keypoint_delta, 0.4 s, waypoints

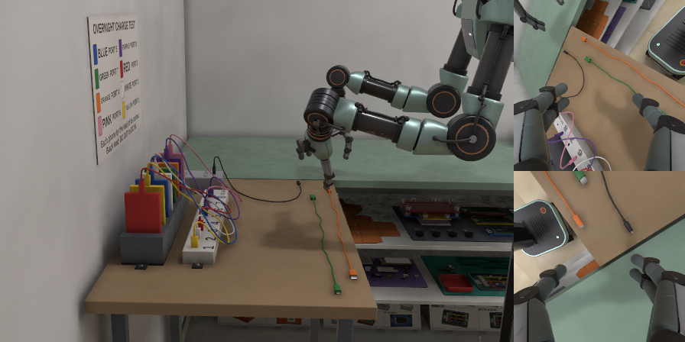R 234 429 1754, -8 100 -2, -85 -5 53, 93, tips 0 -57 146, 12 53 147, -12 53 147. L 154 391 1409, 3 77 64, 46 56 -69, 93, tips 0 57 146, 12 -53 147, -12 -52 147. Base. Camera 1398, 0 27 96, 100 -1 0

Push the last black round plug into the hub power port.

R467513500485497525529502478t500512499i500479485m500479485 L473491506491482525517510486t500488500i500517500m500519500
